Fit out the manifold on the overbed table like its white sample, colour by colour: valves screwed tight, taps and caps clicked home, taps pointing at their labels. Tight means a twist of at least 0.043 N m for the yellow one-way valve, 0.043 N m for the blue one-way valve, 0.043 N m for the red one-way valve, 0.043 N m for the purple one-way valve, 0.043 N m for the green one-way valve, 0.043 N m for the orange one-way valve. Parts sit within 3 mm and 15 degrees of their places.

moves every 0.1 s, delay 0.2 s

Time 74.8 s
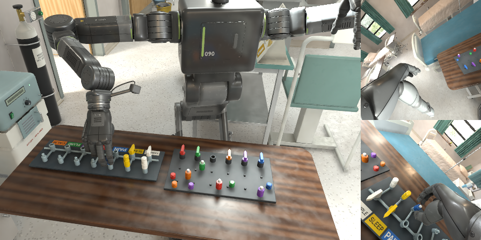C534 R449636402500600499508499400023t515528625i523566625m507566625r490540566l478539560e400575489 L610561437500600500491500600096t515512623i521394624m504394625r487393622l472396602e666557492

R500500501
R500500500
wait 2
Rt500503500i500498500m500498500
R501499500501501500500t500506500i500496500m500496500
Ri500496500m500496500
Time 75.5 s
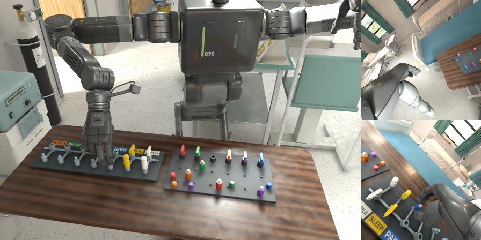C534 R448637402500600499508499400022t515528625i523565625m507566625r490540566l478539560e400576490 L610561437500600500491500600096t515512623i521394624m504394625r487393622l472396602e666557492

R501499500500500500500t500505500i500495500m500495500
R500500500t500505500i500495500m500495500
R500500500500503500500t500500499i500495500m500495500
R500500500500519500500t500500499i500499500m500495500
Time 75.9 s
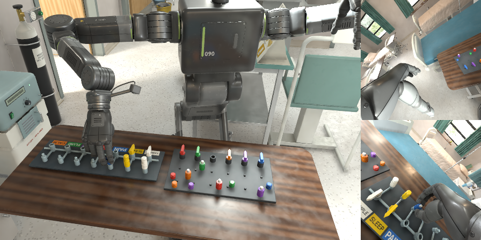C534 R449637402500600500507500400012t515533625i523560625m507561625r490540566l478539560e400575489 L610561437500600500491500600096t515512623i521394624m504394625r487393622l472396602e666557492

R500500499500536500500t500506498i500498499m500499499
R501500499500549500500t501513497i499495498m499497498r500500498l501501498
R501500500500556500500t502519494i498492497m499494496r500500497
R501500499500561500500t502520494i498492497l501501497
